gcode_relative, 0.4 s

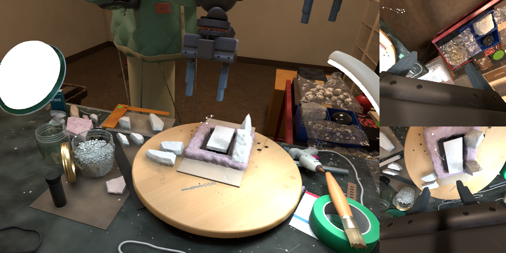R 864 -243 948, 16 -17 -97, 73 69 0, 60. L 756 214 1069, 0 0 -100, 0 100 0, 110. Camera 1339 -539 1189, -75 42 -51, 47 88 3

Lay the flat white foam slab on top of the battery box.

M2
